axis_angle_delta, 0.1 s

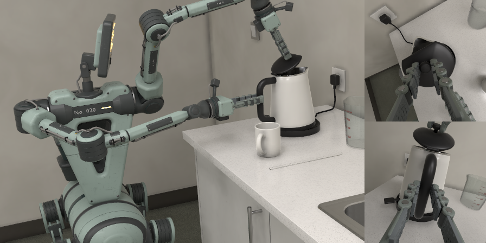R 326 524 142, -11 99 0, 99 11 0, 22. L 316 645 284, -7 46 -88, 97 -18 -17, 22. Camera 2044 -277 642, -92 28 -28, 32 94 -8

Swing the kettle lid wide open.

right position: 0.1 -0.1 0.0; rotation: 0.26 -0.94 -0.20 0.4; gripper: 0.0
left position: 0.2 -1.1 0.8; rotation: 0.10 0.86 0.51 3.0; gripper: 0.0
